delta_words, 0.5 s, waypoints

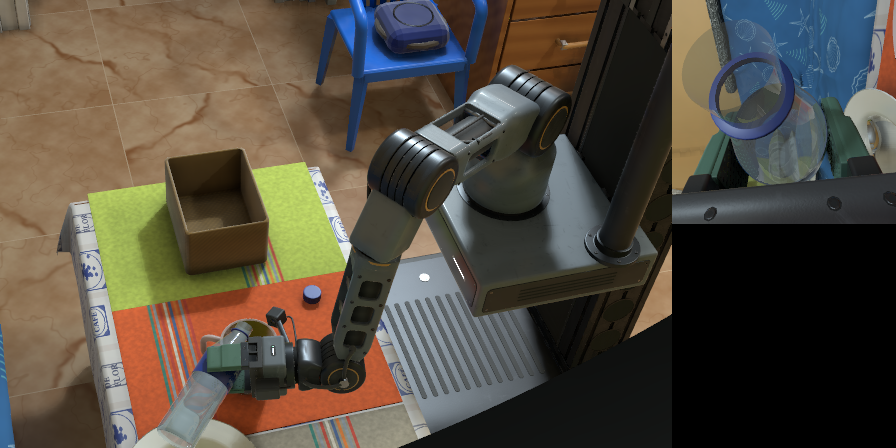R -69 1328 962, -99 8 -8, 7 99 13, 56. Camera 1897, 6 72 69, 100 -8 0

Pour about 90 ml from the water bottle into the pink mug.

R up 4 tipnear 3 tipleft 2 close 2
